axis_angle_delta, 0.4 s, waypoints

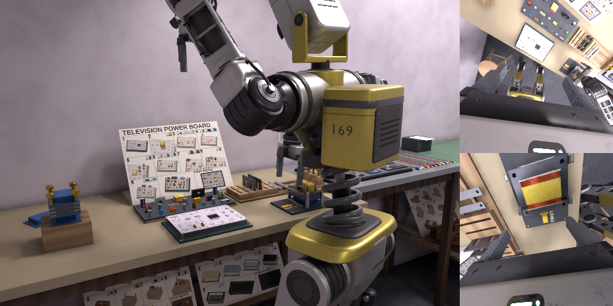R 337 -303 104, 3 8 -100, -95 32 0, 110. L 441 10 492, 0 0 -100, 0 -100 0, 110. Base. Camera -434 782 489, 68 -70 -22, -72 -70 -2

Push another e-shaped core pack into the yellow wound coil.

right position: 12.3 -1.7 0.1; rotation: 0.95 -0.32 0.01 26.9
left position: 0.0 0.0 0.0
base: 0.0 0.0 0.0
